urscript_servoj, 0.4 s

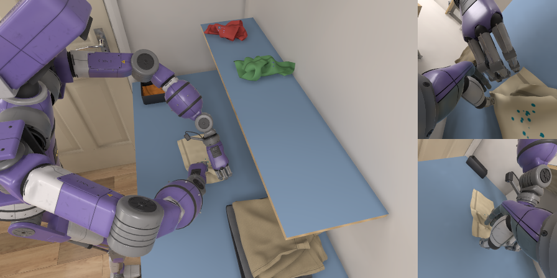R joints 110 40 -133 95 23 7 40, 481 -78 810, 21 16 -96, 19 96 20, 40, tips 15 23 124, 21 75 126, 4 81 125, -12 89 122. L joints 104 9 -127 59 -26 19 95, 571 -53 792, 22 -5 -97, -7 100 -7, 22, tips 15 -28 125, 21 -65 126, 4 -65 125, -13 -65 122. Torso joints 453. Base. Camera 416 -625 1700, 13 64 -76, 97 -23 -3
servoj([1.9249, 0.6935, -2.3218, 1.6654, 0.3943, 0.1278, 0.7043]) # right
rq_move(148) # right
set_thumb([0.015, 0.023, 0.124]) # right
set_index([0.021, 0.075, 0.126]) # right
set_middle([0.004, 0.081, 0.125]) # right
set_ring([-0.012, 0.089, 0.122]) # right
servoj([1.8118, 0.1577, -2.2120, 1.0307, -0.4532, 0.3357, 1.6537]) # left
rq_move(197) # left
set_thumb([0.015, -0.028, 0.125]) # left
set_index([0.021, -0.065, 0.126]) # left
set_middle([0.004, -0.065, 0.125]) # left
set_ring([-0.013, -0.065, 0.122]) # left
set_torso([0.453])
set_base([0.000, 0.000, 0.0000])

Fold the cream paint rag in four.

servoj([1.9710, 0.6255, -2.3733, 1.6533, 0.4071, 0.1144, 0.7380]) # right
rq_move(204) # right
set_thumb([0.015, 0.030, 0.124]) # right
set_index([0.021, 0.063, 0.125]) # right
set_middle([0.004, 0.065, 0.125]) # right
set_ring([-0.013, 0.069, 0.122]) # right
servoj([1.9997, 0.2764, -2.3361, 1.3314, -0.4195, 0.1921, 1.7952]) # left
rq_move(198) # left
set_index([0.021, -0.065, 0.125]) # left
set_ring([-0.013, -0.064, 0.122]) # left
